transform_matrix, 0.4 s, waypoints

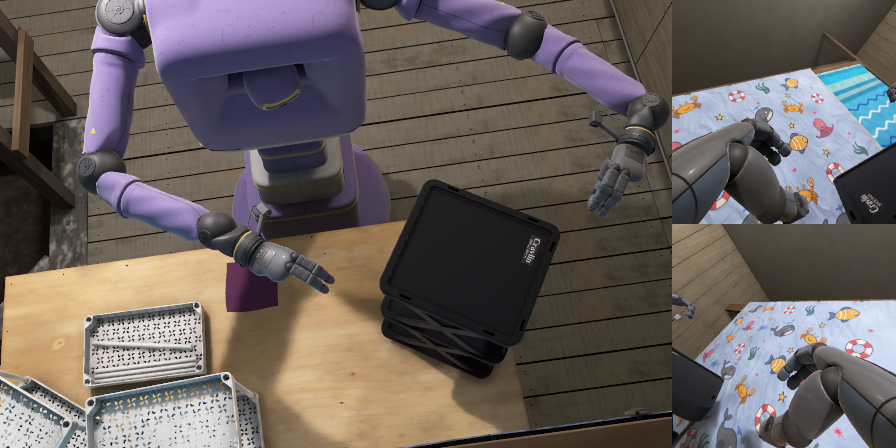R 623 60 480, 46 67 -58, 44 39 81, 48, tips 17 9 106, 26 72 107, 7 72 107. L 558 567 495, 64 -54 -55, -53 22 -82, 48, tips 17 -9 106, 26 -72 106, 7 -72 106. Camera 977 131 1628, -37 -2 -93, 12 99 -7
right matrix: -0.770 0.442 0.461 0.623 0.628 0.394 0.671 0.060 0.115 0.806 -0.581 0.480; gripper: 0.048; thumb: 0.017 0.009 0.106; index: 0.026 0.072 0.107; middle: 0.007 0.072 0.107
left matrix: -0.566 -0.525 0.636 0.558 -0.812 0.220 -0.541 0.567 0.144 -0.822 -0.551 0.495; gripper: 0.048; thumb: 0.017 -0.009 0.106; index: 0.026 -0.072 0.106; middle: 0.007 -0.072 0.106

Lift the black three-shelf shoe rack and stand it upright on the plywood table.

right matrix: -0.840 0.164 0.518 0.601 0.543 0.259 0.799 0.137 -0.003 0.952 -0.306 0.392; thumb: 0.017 0.008 0.106; index: 0.026 0.073 0.106; middle: 0.007 0.072 0.106
left matrix: -0.658 -0.107 0.746 0.530 -0.753 0.072 -0.654 0.550 0.016 -0.992 -0.128 0.386; thumb: 0.017 -0.008 0.106
